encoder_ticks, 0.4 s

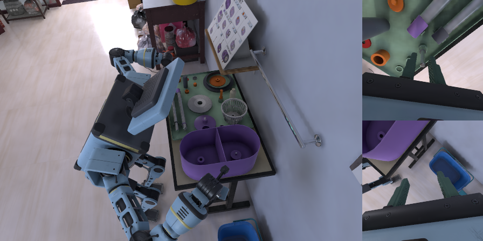R joints 118 56 -58 103 101 -96 -21, 524 -257 967, 12 35 -93, 95 -32 0, 60. L joints 118 136 -92 132 89 -82 -45, 167 558 802, 0 0 -100, -65 -76 0, 26. Torso joints 296. Base. Camera 511 -683 1959, -15 62 -77, 99 14 -7
3386,2681,1383,3225,3202,952,1805,60,3386,3592,999,3544,3059,1114,1535,26,296,0,0,2048

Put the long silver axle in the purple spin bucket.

3386,2681,1383,3225,3202,952,1805,60,3383,3588,1000,3546,3056,1111,1541,0,296,0,0,2048
